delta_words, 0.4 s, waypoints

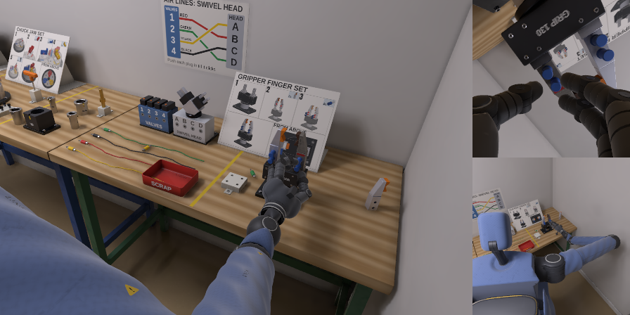R 196 520 752, 41 -2 91, -74 -59 32, 20, tips 0 -22 177, 15 21 178, -15 21 178. Base. Camera 673, 3 54 84, 100 -5 0

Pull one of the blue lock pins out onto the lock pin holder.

R right 13 up 4 away 26 open 1t500500500i500500500m500500500 B500500500
